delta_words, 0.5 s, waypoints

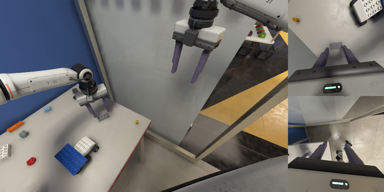R 153 258 354, 0 100 0, 71 0 -71, 76. L -236 513 357, 1 100 0, -84 1 -54, 61. Base. Head -15 47. Camera 566, 0 73 68, 100 0 0

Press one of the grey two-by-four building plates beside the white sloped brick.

R right 0 L down 34 tipaway 0 B500500500 E501500
